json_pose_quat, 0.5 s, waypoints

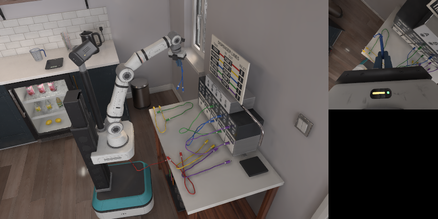R 562 186 1228, 16 23 -96, 81 -59 0, 5. Base. Camera 334 -1244 1997, 6 78 -63, 99 -12 -6
{"arm": {"position": [0.562, 0.186, 1.228], "rotation": [0.065, -0.882, -0.450, -0.127], "gripper": 0.005}, "base": [0.000, 0.000, 0.000]}

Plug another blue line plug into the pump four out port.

{"arm": {"position": [0.574, 0.192, 1.227], "rotation": [0.068, -0.883, -0.446, -0.130], "gripper": 0.000}}
